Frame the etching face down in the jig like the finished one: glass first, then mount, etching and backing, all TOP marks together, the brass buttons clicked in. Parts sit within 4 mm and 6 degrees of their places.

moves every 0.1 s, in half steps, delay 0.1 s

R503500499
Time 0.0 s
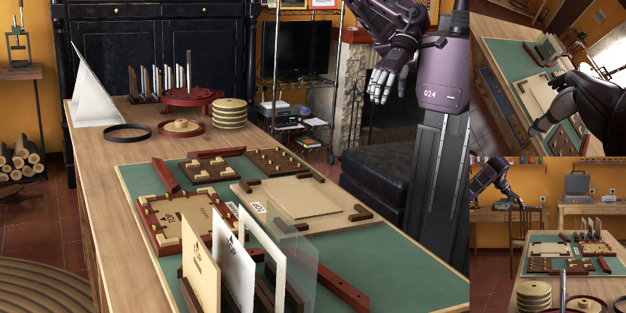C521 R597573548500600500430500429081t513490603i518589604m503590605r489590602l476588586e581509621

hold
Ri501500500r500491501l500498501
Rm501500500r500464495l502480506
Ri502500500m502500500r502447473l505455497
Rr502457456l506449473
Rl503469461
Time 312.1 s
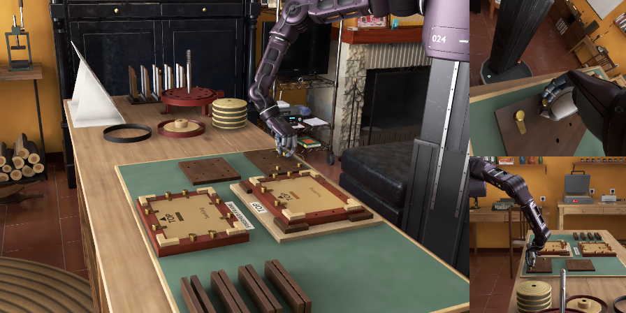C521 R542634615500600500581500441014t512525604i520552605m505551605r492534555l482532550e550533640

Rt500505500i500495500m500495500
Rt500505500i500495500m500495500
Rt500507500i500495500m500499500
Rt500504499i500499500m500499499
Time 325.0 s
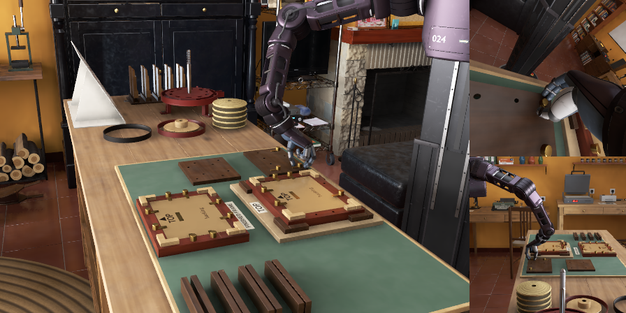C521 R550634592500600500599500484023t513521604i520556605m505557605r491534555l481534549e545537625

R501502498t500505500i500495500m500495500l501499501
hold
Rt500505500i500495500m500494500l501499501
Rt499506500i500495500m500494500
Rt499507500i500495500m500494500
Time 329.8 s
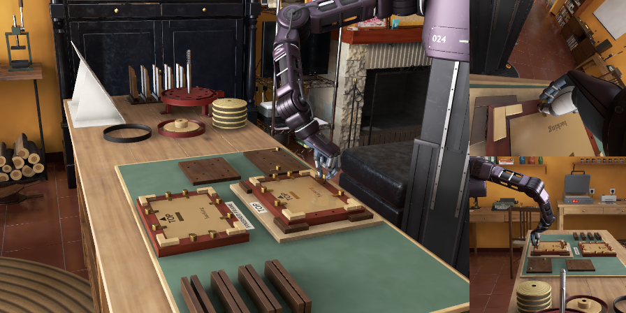C521 R562626551500600500593500463007t512528606i520547606m505547606r492535550l482534546e542536603

hold
R503504499500500500500
R502506501
R502510501
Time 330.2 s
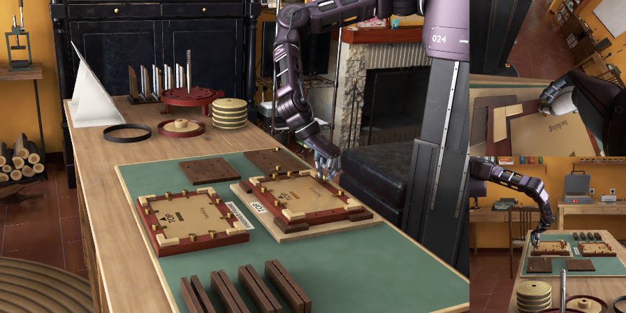C521 R561627551500600500593500463007t512528606i520547606m505547606r492535550l482534546e542537603

R503510499
R503508499
R503506499
hold
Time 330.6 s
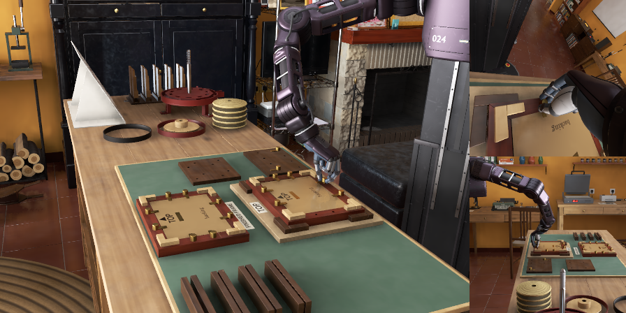C521 R561629551500600500593500463007t512528606i520547606m505547606r492535550l482534546e542538603

hold
hold
R502500501
R502502501t502507498
Rt500502500i500499500m500499500
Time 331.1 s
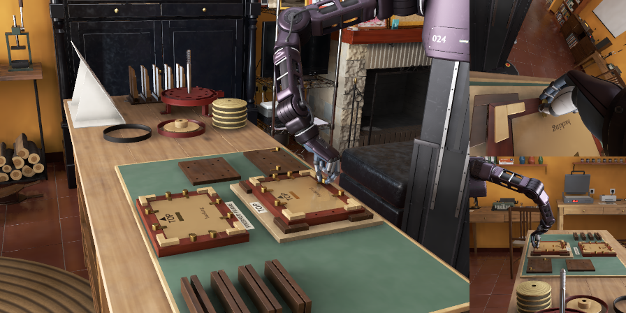C521 R561629551500600500593500463007t512528606i520547606m505547606r492535550l482534546e542538603

Rt500499500i500501500m500501500
Rt500497500i500503500m500503500
Rt500495500i500505500m500505500
Rt500491499i500512499m500511499r500500502l500500501
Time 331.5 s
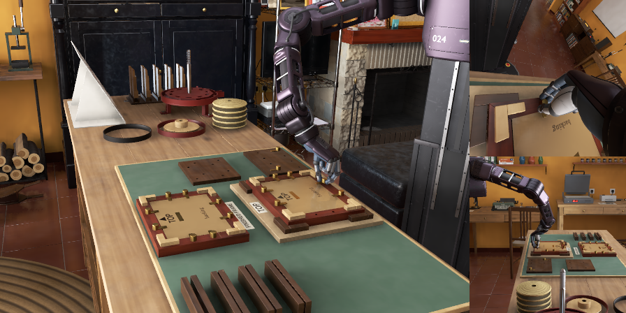C521 R561629551500600500593500463011t512526606i520549606m505549606r492535550l482534546e543538603

Rt500493498i500508499m500508499l500499502
Rt500496498i500504499m500504499l500499503
Rt500501499r500500502
Rt500502500m500499500
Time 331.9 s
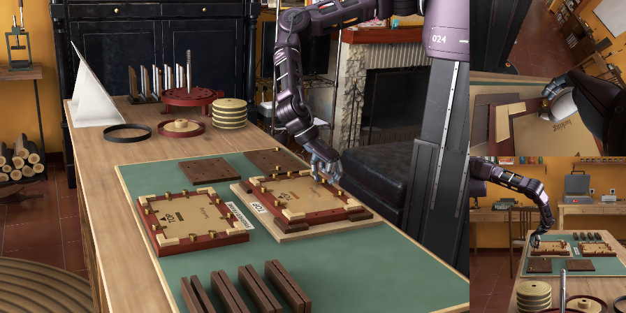C521 R561629551500600500593500463025t512519604i520557605m505558605r492535553l482533548e543538603

Rr500500502l501500501
Rt500502500
Rl500500501
Rr500499501
R503498499
R503492499
R504486499
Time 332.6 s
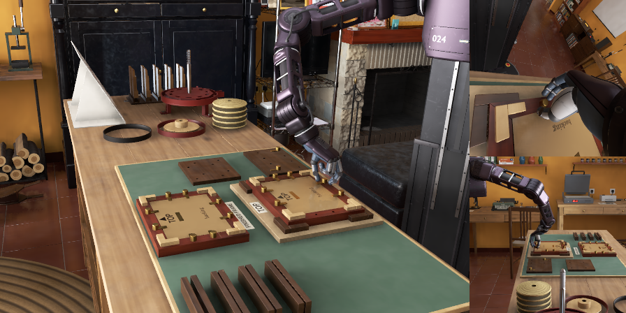C521 R561629551500600500593500463022t512522604i520557605m505557605r492534555l482533550e542538603

R504480501
R501476504
R494476523
R486480550
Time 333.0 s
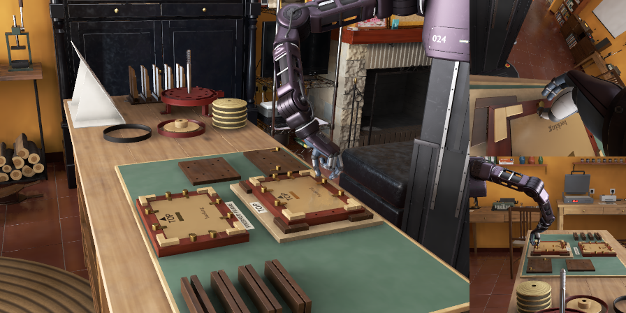C521 R561624554500600500593501463022t512522604i520557605m505557605r492534555l482533550e542535605

R477488583500502500500
R470494608e506476589
R464498623500504500500
R462498631501504498500
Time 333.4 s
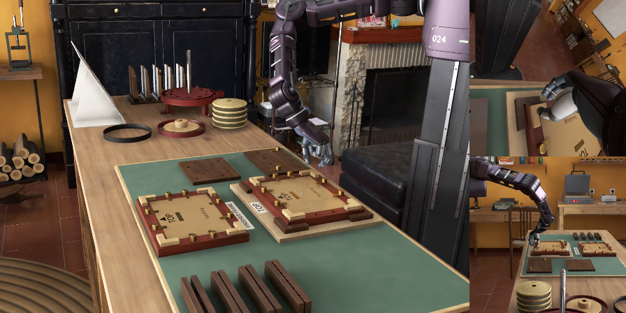C521 R555623572499600500592500461022t512522604i520557605m505557605r492534555l482533550e543531622

R460498634501504498500
R460498636
R460500634500504500500
R461500633
